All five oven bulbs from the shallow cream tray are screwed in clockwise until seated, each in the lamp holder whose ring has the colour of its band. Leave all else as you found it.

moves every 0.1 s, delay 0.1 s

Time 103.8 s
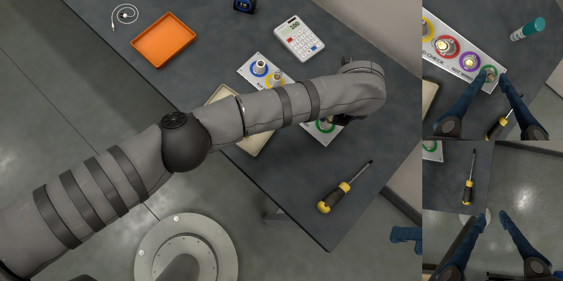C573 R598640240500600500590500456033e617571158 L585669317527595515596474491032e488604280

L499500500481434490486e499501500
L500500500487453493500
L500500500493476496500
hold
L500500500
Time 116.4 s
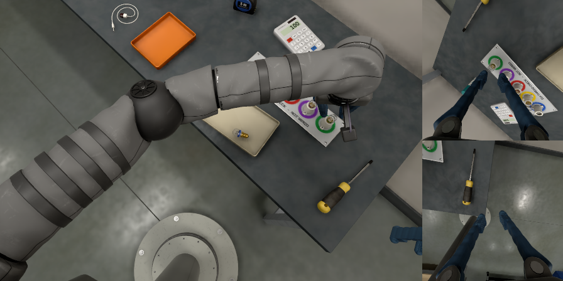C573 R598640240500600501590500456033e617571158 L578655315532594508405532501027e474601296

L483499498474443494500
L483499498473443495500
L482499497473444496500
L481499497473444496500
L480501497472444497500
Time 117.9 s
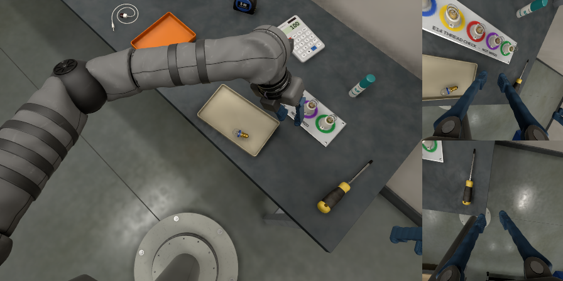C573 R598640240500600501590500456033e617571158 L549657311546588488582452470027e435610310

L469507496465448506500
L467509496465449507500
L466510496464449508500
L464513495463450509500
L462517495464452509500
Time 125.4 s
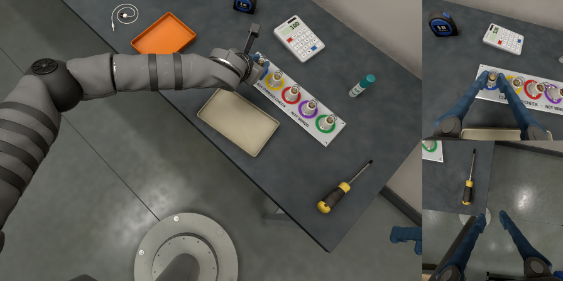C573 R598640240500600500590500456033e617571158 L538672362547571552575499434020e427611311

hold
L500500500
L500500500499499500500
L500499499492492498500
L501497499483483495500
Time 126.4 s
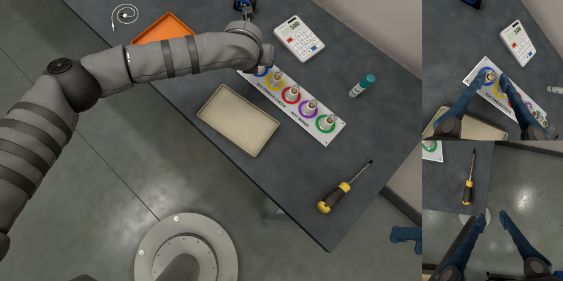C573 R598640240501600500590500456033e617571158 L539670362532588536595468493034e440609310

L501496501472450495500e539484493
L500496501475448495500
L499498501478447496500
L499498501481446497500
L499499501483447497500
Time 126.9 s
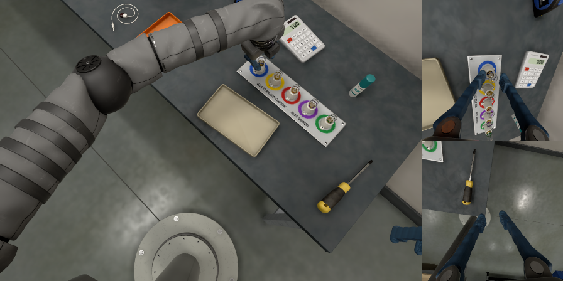C573 R598640240501600500590500456033e617571158 L539669362517596520565474571034e456602306

L499498501488455497500
L499499501492466498484
L500499500496480498500
L500500500
hold
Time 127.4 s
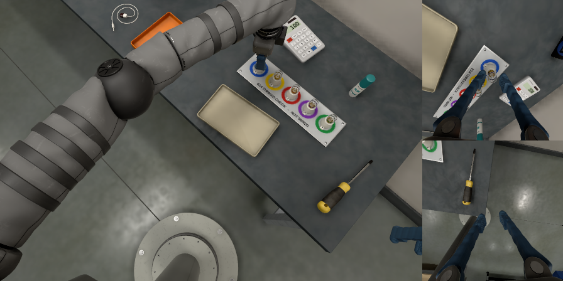C573 R599640240500600500590500456033e617571158 L539669362513598514524483596023e464599303

hold
hold
hold
L500500500500500501497
hold
hold
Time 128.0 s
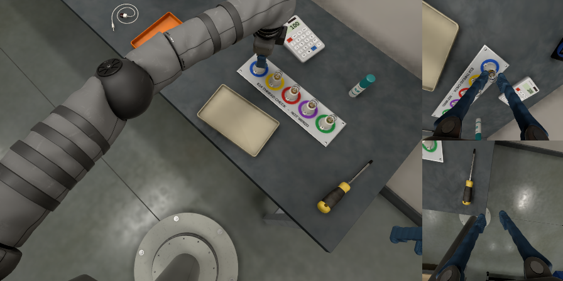C573 R599640240500600500590500456033e617571158 L539669362512598514524483596021e464599303

hold
L500501500503524503500
L499501500506548507500
L499502500509566509500
L500502501509570510500e498499501
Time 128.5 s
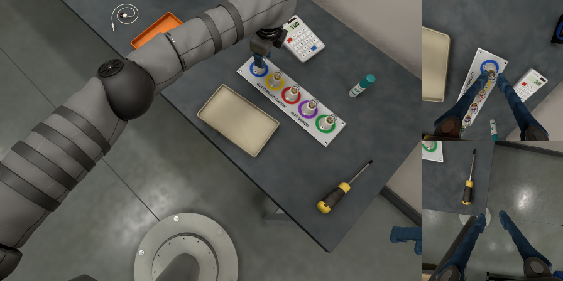C573 R599640240500600500590500456033e617571158 L539669362512598514563481575021e464600303

L500502501509570510500
L500502501509571511500
L500501501509571511500
L500501501510571511500
L501501501510571510500
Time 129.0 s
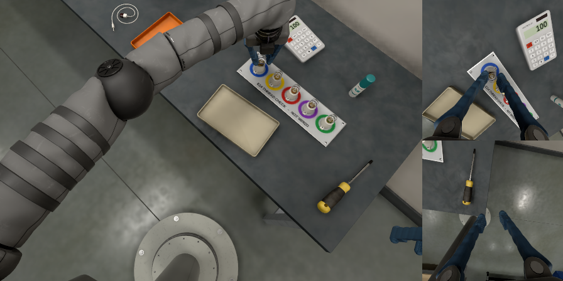C573 R598640240500600500590500456033e617571158 L538669362512598514597491478021e464600303

L501501501509571510500
L501500501509571510500e502497500
L501500501509571511500e502496500
L501500500510571510500
L501500500510571511500
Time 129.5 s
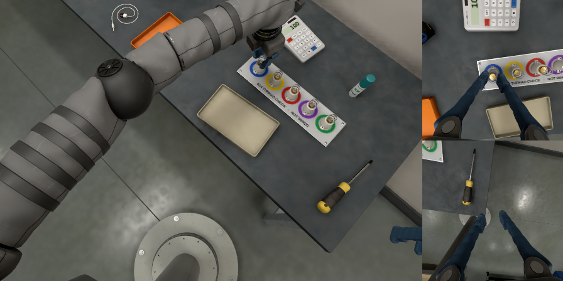C573 R598640240500600500590500456033e617571158 L538669362513598514527510404021e464599303

L501500500510571510500
L501500500510571511500
L501500500510571510500
L501500500510571510500
L501500500509571510500
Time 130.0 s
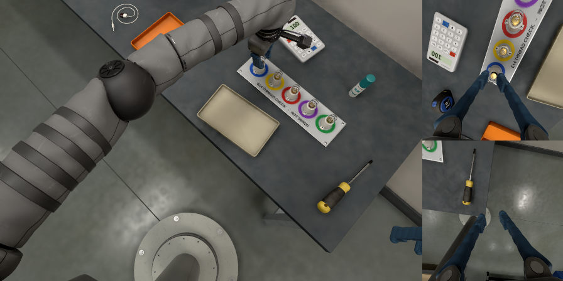C573 R599640240500600500590500456033e617571158 L538669362512598514427519434021e464600302

L501500500509572510500e499498501
L501500500509572510500e499497501
L501500500509571510500
L501499500509571510500
L501499500510571511500
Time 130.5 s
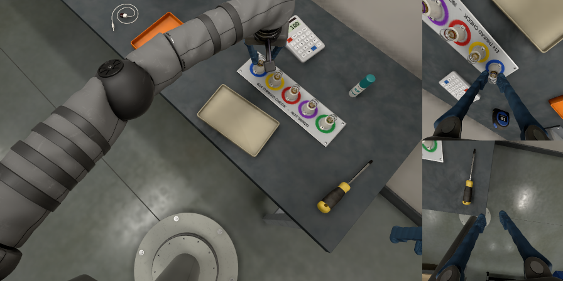C573 R598640240500600500590500456033e617571158 L539670362513598514407507535021e464600302

L501499500510571510500
L501499500509567510510
L500499500506547507500
L500500500503525504500
hold
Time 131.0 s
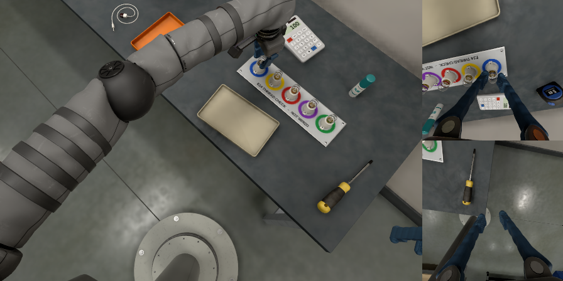C573 R599640240500600500590500456033e617571158 L539669362513598514464491593028e464600302

L500500500
hold
L500500500500495499500
L499500500497475496500
L499501501494452493500e499498501
L500500500492435491500e501497501
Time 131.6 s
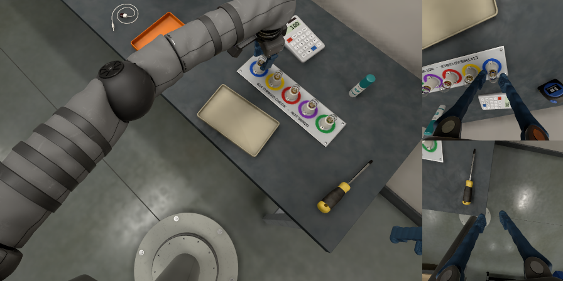C573 R598640240500600500590500456033e617571158 L539669362513598514451494587031e464600302

L500500500491429490500e501497500
L500500500491428489500e500499500
L499500500491428489500
L500500500491428489500
L500500499490427489500
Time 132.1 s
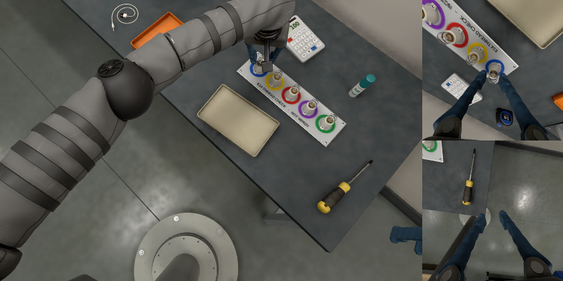C573 R598640240500600500590500456033e617571158 L539670362513598515401511510031e464600303

L500500500490427490500
L500500500490427490500
L500500499491428490500e501498500
L500500500491428489500e498498502
L500500500491428489500
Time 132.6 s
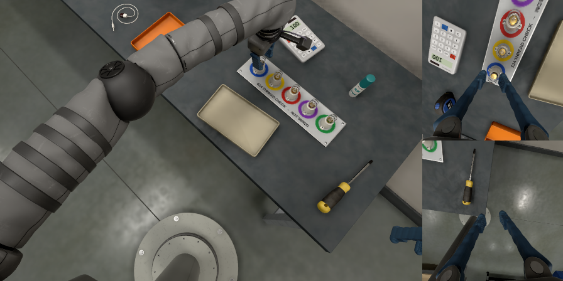C573 R599640240500600500590500456033e617571158 L539670362512598514459518411031e464600303

L500500500491427489500
L500500500490427489500
L500500500490427489500
L500500500490428489500
L500500500491428490500e501497500
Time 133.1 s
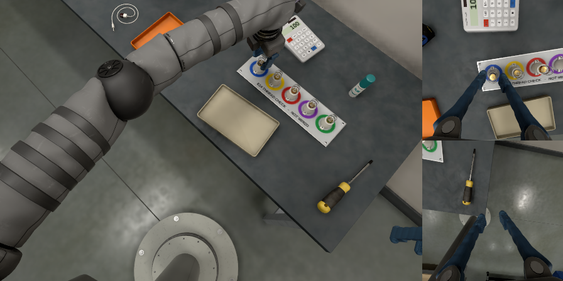C573 R598640240500600500590500456033e617571158 L539670362513598514563503423031e464600302

L500500500491428490500
L500500500491427490500
L500500500490427489500
L500500500491427489500
L500500500491428489500
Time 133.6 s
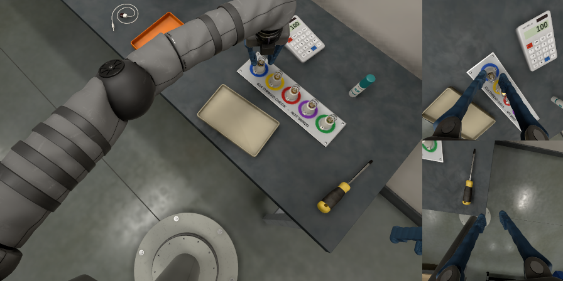C573 R599640240500600500590500456033e617571158 L539670362512598514596485521031e464600302

L500500499491432490487
L499500500494452493500e498498502
L500500500497475496500
hold
hold
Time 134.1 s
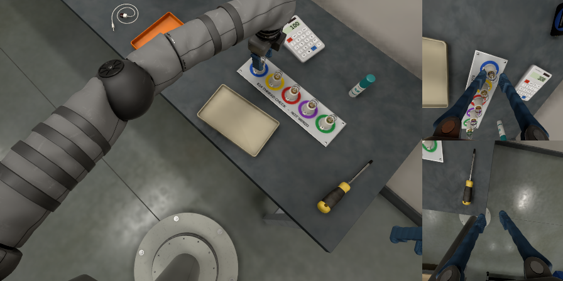C573 R598640240500600500590500456033e617571158 L539670362512598515553481582022e464599303

hold
L500500500500504501500
L500500500503524504500
L500500500506548507500
L500500500508565509500
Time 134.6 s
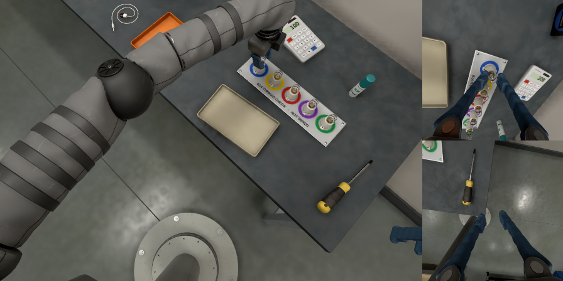C573 R599640240500600500590500456033e617571158 L539670362512598514565481573022e464599303

L500500500509571510500
L500500500510572511500
L500500501510573511500
L501500501509573511500
L501500500509572511500e503496499
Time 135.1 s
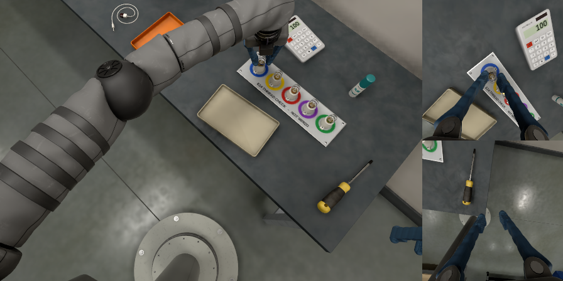C573 R598640240500600500590500456033e617571158 L538670362513598514596491475021e464600302

L501500500510572511500e502496500
L501500500510572511500
L501500500510573511500
L500500500510573511500
L500500500510573511500
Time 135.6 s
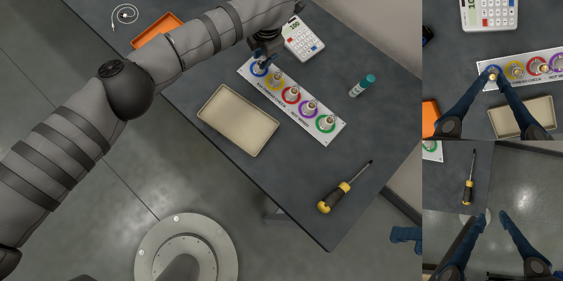C573 R598640240500600500590500456033e617571158 L538670362513598514533509406021e464600302

L500500500510573511500
L500500500510572511500
L500500500510572510500e498499502
L500500500510573510500e497498502
L500500500510573510500
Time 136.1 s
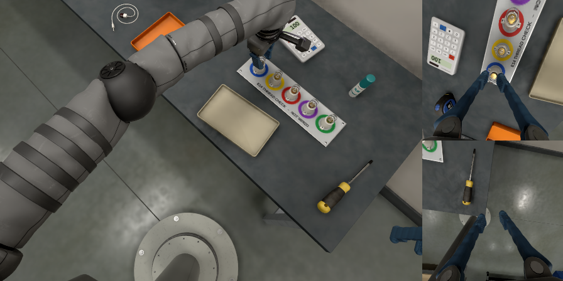C573 R598640240500600500590500456033e617571158 L538670362512598514423518439022e464600302

L500500500510573510500
L501500500509572511500
L501500500509572511500
L501500500509572511500
L501500500510573510500
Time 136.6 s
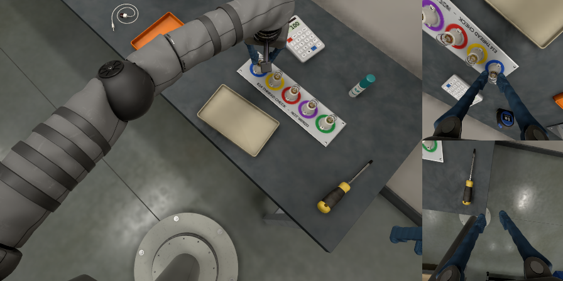C573 R599640240500600500590500456033e617571158 L538670362512598514410505543021e464600302

L501500500509569510510
L501500500507549507500
hold
hold
hold
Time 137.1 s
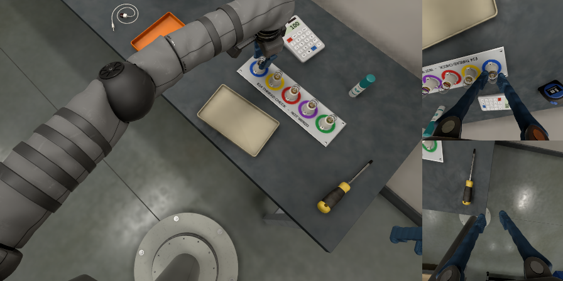C573 R598640240500600500590500456033e617571158 L539670362513598514465491593024e464601302

L500500500
L499500500500500500500
hold
hold
hold
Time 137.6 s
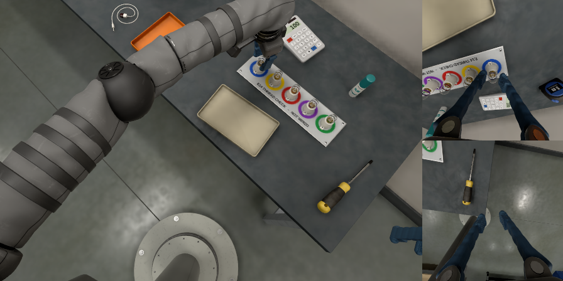C573 R598640240500600500590500456033e617571158 L539670362513598514465491593032e464601302

hold
L500500500500496500500
L500500500497477497500e502495500
L501500500494455494500
L500500501492439491500
L500500500492433490500
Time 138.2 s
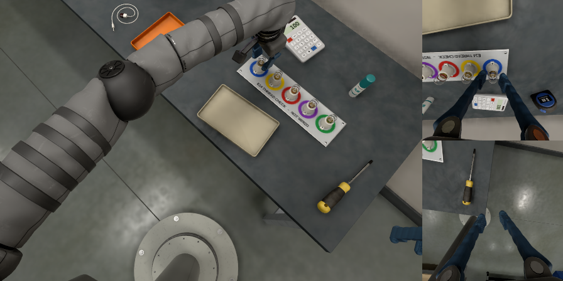C573 R598640240500600500590500456033e617571158 L539670362512598514429499571032e465600302

L499500501491432490500
L499500500491431490500
L500500500491431490500
L500500500491431490500e499498501
L500500500491432490500
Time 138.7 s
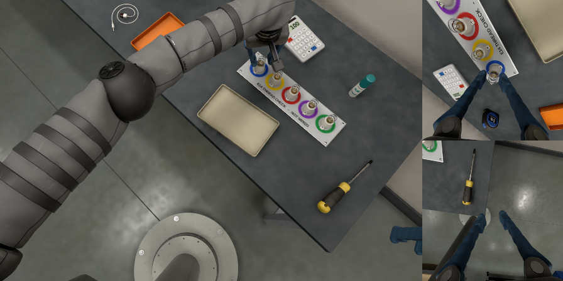C573 R598640240500600500590500456033e617571158 L539670362513598514405516474032e464600302

L500500500491432490500
L500500499491432490500
L500500500491431490500
L500500500491431490500
L500500500491431490500
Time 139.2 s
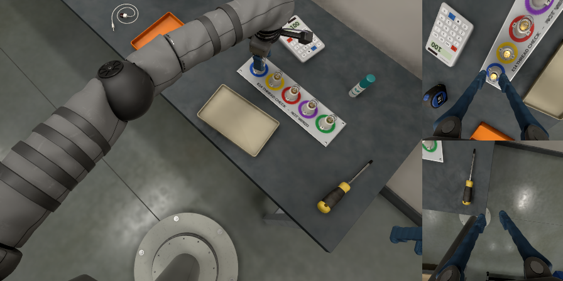C573 R598640240500600500590500456033e617571158 L539670362513598514467518407032e464600302

L500500500491432491500e502497500
L500500500491432490500e502496500
L500500500491431490500e501496500
L500500500491431490500
L500499500491431490500
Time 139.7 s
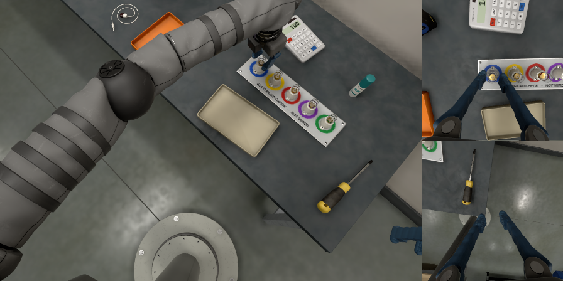C573 R598640240500600500590500456033e617571158 L539670362512598514573501431032e464600302

L500499500491432490500
L500500500491432490500
L499501500491432490500
L500500500491431490500
L500500500492431490500e498499502
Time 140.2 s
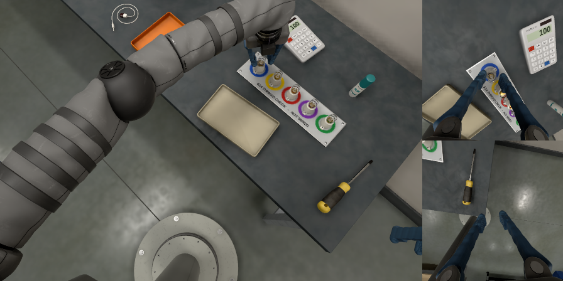C573 R599640240500600500590500456033e617571158 L539670362513598514595484528032e464600302

L500500500492431490500e498498502
L500500500492435491482
L500500500494454493500
hold
hold
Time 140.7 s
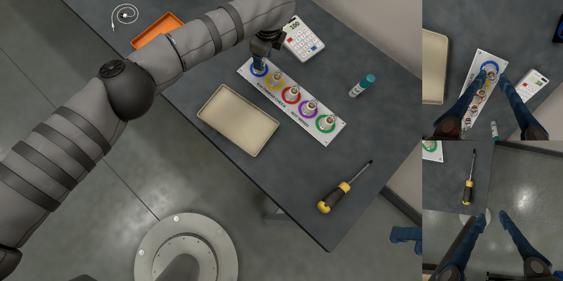C573 R599640240500600500590500456033e617571158 L539670362512598514543482589022e464600302

hold
hold
L500500500500504500500
L500500500503524503500
L500500500506547507500
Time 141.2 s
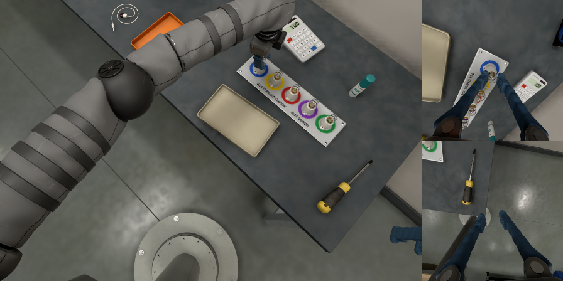C573 R599640240500600500590500456033e617571158 L539670362513598514544481588021e464600302

L500500500508564510500
L500500501510570511500
L500500501510571510500
L500500501509571510500e499498501
L500500501509571511500e501496500
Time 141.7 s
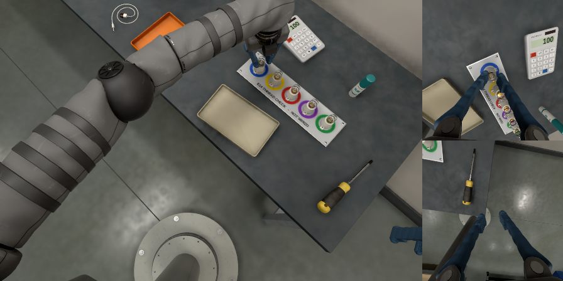C573 R598640240500600500590500456033e617571158 L538670362513598514599487501021e463601303

L501500501509571511500
L501500501510571511500
L501499501510572511500
L501499501510572511500
L501500500510572511500
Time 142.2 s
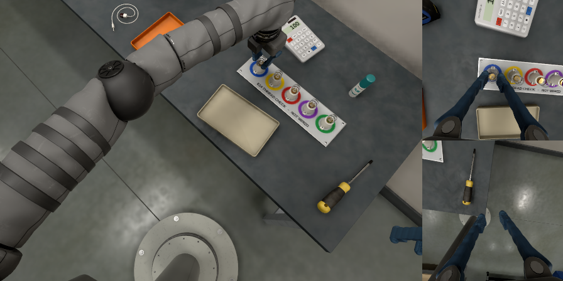C573 R598640240500600500590500456033e617571158 L538670362513598513548506412021e464600302

L501500500510571511500
L501500500511571510500
L501500500511571510500e497499502
L501500500511572510500
L501500500510572510500
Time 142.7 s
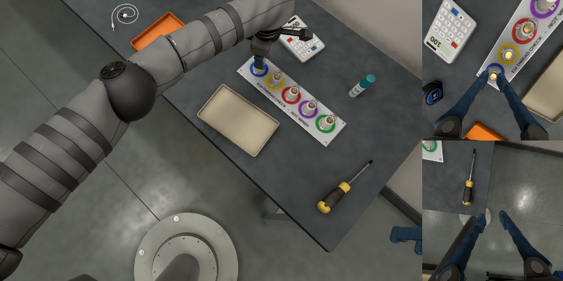C573 R598640240500600500590500456033e617571158 L538671362512598513454518413021e465600302

L501500500510572510500
L501500500510572510500
L501500500510572510500
L501500500509571510500
L501500500509571511500
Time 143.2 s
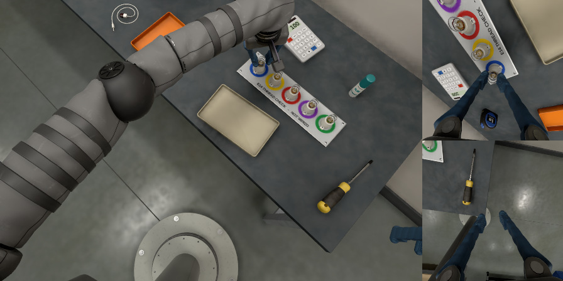C573 R598640240500600500590500456033e617571158 L538671362513598514402511514021e464601302

L501500500509571511500e501497500
L501500500509570510500e500497501
L500500500508560509500
L500500500506547507500
L500500499504529504500
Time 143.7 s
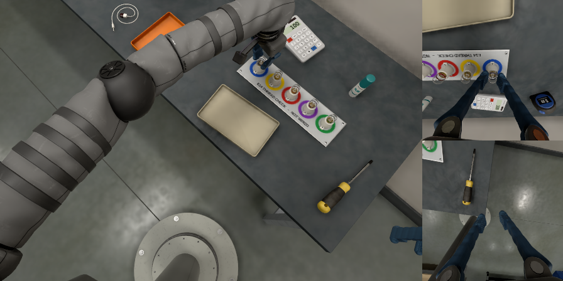C573 R599640240500600500590500456033e617571158 L539671362512598515454493588021e464600302

hold
hold
hold
hold
L500500500500501501513
hold
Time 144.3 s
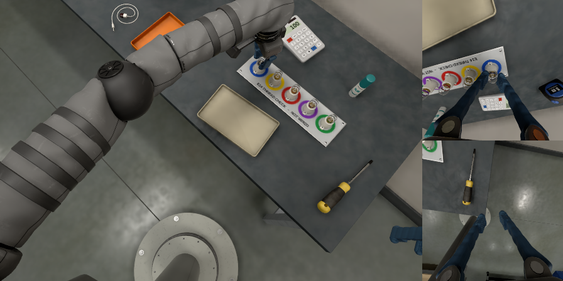C573 R598640240500600500590500456033e617571158 L539671362513598515464491593021e464600302

hold
hold
hold
hold
L500492500
L500478500
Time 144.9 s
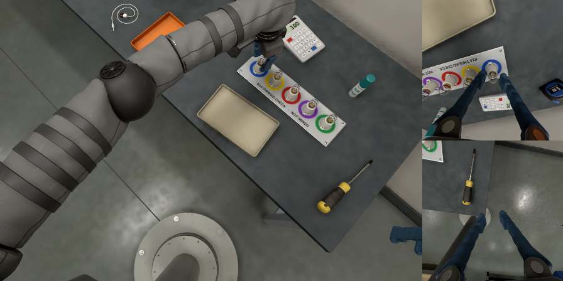C573 R598640240500600500590500456033e617571158 L539671362512598515465491593034e465600302

L497460496500500500536
L492445490
L483440481e459483523
L474442472
L471452468
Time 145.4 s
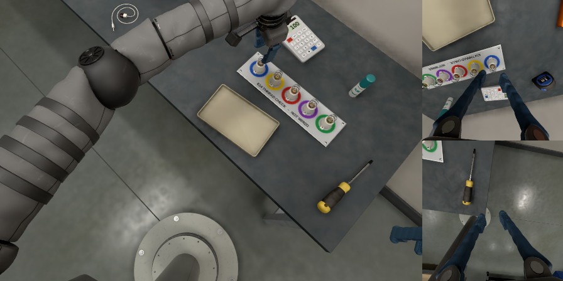C573 R599640240500600501590500456033e617572158 L535651358513598516465490593035e451594310

L475463472
L483476481
L491488491
hold
hold
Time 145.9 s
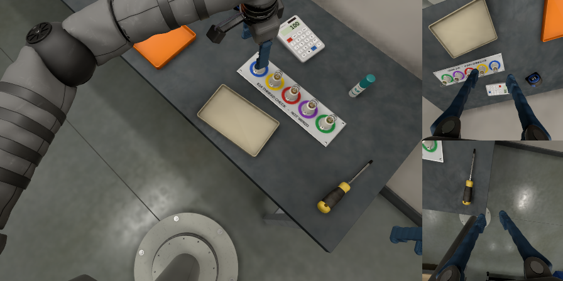C573 R598640240500600501590500456033e617572158 L527638349513598515465490593070e441591314

hold
hold
hold
hold
hold
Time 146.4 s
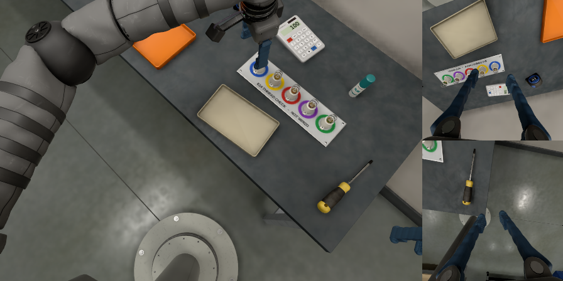C573 R598640240500600500590500456033e617571158 L527638349512598515465491593070e441590313

hold
hold
hold
hold
hold
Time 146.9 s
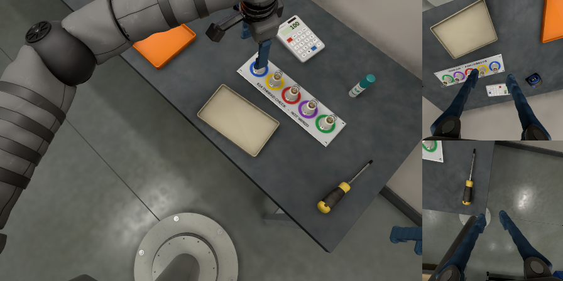C573 R598640240500600500590500456033e617571158 L527638349512598514465491593070e441590313

done
